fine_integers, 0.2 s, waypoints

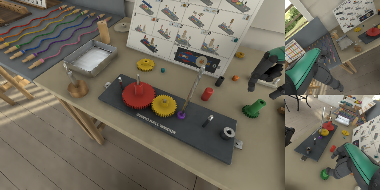R 436 -307 94, -29 16 -94, 46 89 1, 20, tips 15 23 125, 15 71 126, 7 44 74, -10 40 66, -21 39 59. L 422 448 305, -4 -9 -100, -90 44 -1, 96, tips 15 12 123, 21 -106 124, 4 -106 125, -13 -107 122, -28 -104 102. Base. Head 0 34. Camera 218 0 356, 61 0 -79, 0 -100 0
43627,-30725,9393,-6610,-27338,-1258,1994,1534,2255,12452,1507,7125,12585,663,4374,7404,-973,4045,6569,-2131,3929,5939,42225,44790,30495,16260,-25939,865,9600,1508,1199,12309,2108,-10569,12422,399,-10623,12529,-1253,-10687,12156,-2814,-10440,10220,0,0,0,6,6010

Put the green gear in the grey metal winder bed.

43641,-32712,8262,-6959,-27173,-1285,1964,1523,2265,12454,1524,7059,12578,660,4385,7407,-978,4040,6506,-2109,3922,5942,42238,44801,30485,16262,-25941,852,9600,1509,1198,12309,2108,-10569,12422,399,-10623,12529,-1253,-10687,12155,-2814,-10440,10220,-6,-21,2,-3,6011
